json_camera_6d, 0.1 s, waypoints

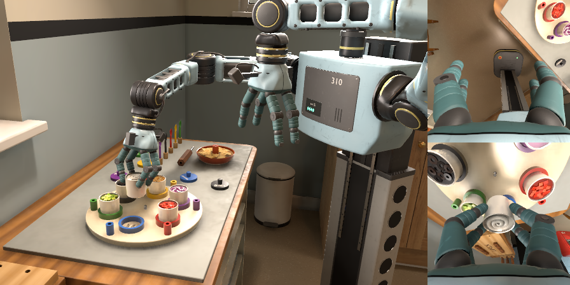R -201 96 992, -15 98 10, 86 18 -48, 33, tips 19 -24 130, 19 25 131, -19 26 131, -19 -26 131. L 108 -27 776, -2 94 33, -46 -30 84, 112, tips 19 66 131, 19 -66 131, -19 -66 131, -19 66 131. Base. Camera 561, 2 -94 -33
{"right": {"position": [-0.201, 0.096, 0.992], "rotation": [0.491, -0.015, 0.871, 0.858, 0.181, -0.481], "gripper": 0.033, "thumb": [0.019, -0.024, 0.130], "index": [0.019, 0.025, 0.131], "middle": [-0.019, 0.026, 0.131], "ring": [-0.019, -0.026, 0.131]}, "left": {"position": [0.108, -0.027, 0.776], "rotation": [-0.886, 0.137, -0.442, -0.463, -0.298, 0.835], "gripper": 0.112, "thumb": [0.019, 0.066, 0.131], "index": [0.019, -0.066, 0.131], "middle": [-0.019, -0.066, 0.131], "ring": [-0.019, 0.066, 0.131]}, "base": [0.000, 0.000, 0.000]}

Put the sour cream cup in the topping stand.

{"right": {"position": [-0.208, 0.142, 0.952], "rotation": [0.553, 0.009, 0.833, 0.814, 0.208, -0.542], "gripper": 0.018, "thumb": [0.018, -0.016, 0.128], "index": [0.019, 0.010, 0.127], "middle": [-0.019, 0.010, 0.126], "ring": [-0.019, -0.009, 0.126]}, "left": {"position": [0.108, -0.027, 0.775], "rotation": [-0.886, 0.136, -0.443, -0.463, -0.299, 0.834], "gripper": 0.112, "thumb": [0.019, 0.066, 0.131], "index": [0.019, -0.066, 0.131], "middle": [-0.019, -0.066, 0.131], "ring": [-0.019, 0.066, 0.131]}, "base": [0.000, 0.000, 0.000]}
